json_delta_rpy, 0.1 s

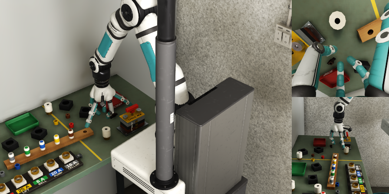R 503 -37 74, 1 0 -100, 100 -7 1, 33, tips 0 -25 146, 113 -37 129, 15 20 146, -14 20 146, -112 -37 129. Base. Camera -748 928 1250, 59 -57 -57, -70 -71 -1

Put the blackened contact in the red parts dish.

{"arm": {"position": {"x": 6.1, "y": -14.7, "z": -3.9}, "rotation": {"roll": 0.3, "pitch": 0.3, "yaw": -0.4}}}
